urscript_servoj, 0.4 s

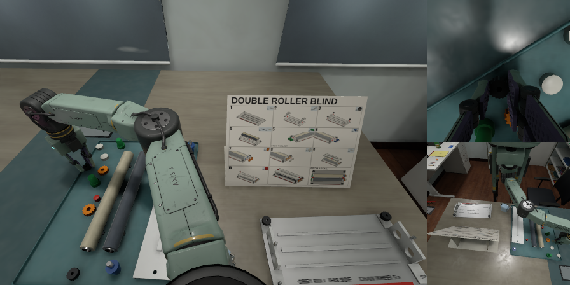R joints -15 92 -93 62 -87 89 19, 680 471 790, 0 0 -100, 85 -53 0, 21. Torso joints 616. Base. Head 2 45. Camera 238 3 1348, 71 2 -70, 3 -100 0
servoj([-0.2664, 1.6028, -1.6197, 1.0760, -1.5196, 1.5462, 0.3320])
rq_move(209)
set_torso([0.616])
set_base([0.000, 0.000, 0.0000])
set_head([0.0313, 0.7801])

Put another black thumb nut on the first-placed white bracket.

servoj([-0.0740, 1.6734, -1.5746, 1.3541, -1.4750, 1.5907, 0.4558])
rq_move(255)
set_base([0.000, 0.000, -0.0001])
set_head([0.0335, 0.7812])
